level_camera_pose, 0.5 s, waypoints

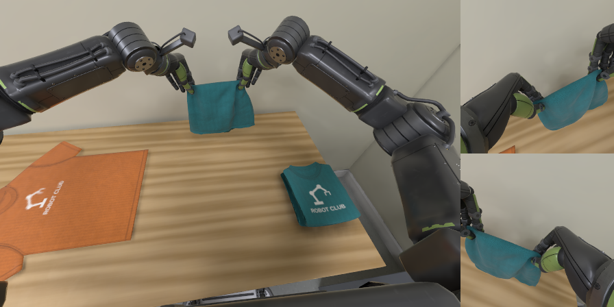R 32 297 532, -31 94 14, -9 -18 98, 2, tips 13 36 125, 18 54 126, 4 54 126, -13 47 122, -27 49 110. L -119 300 513, 30 94 19, 9 17 -98, 3, tips 15 -35 125, 21 -52 126, 4 -52 126, -13 -47 121, -28 -49 109. Base. Head -5 50. Camera 592, 0 77 64, 100 -1 0
R508574383469594514491482598002t500500500i500500500m500500500r500500500l500500500 L470575378530594519509517402003t500500500i500500500m500500500r500500500l500500500 B500500500 E500500

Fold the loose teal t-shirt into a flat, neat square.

R510574382469594514490482598000t504523491i501484494m501494497l500501500 L472574377529594519509517402000t502474491i498515494m500507496 B500501501 E499500
